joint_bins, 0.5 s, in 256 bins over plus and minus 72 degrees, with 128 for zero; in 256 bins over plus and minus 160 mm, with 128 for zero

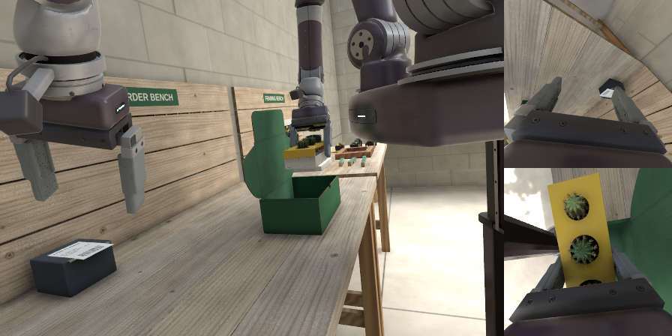R joints 49 5 45 124 47 30 10, 233 -261 194, 11 42 -90, 97 -25 0, 78. L joints 24 15 46 78 40 42 -142, 487 274 245, 27 -35 -90, 96 10 25, 94. Torso joints 865. Base. Camera 241 598 301, 17 -97 -15, -98 -15 -13

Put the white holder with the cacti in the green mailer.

163 148 128 113 104 128 117 205 128 128 128 128 128 128 128 255 128 128 128 128
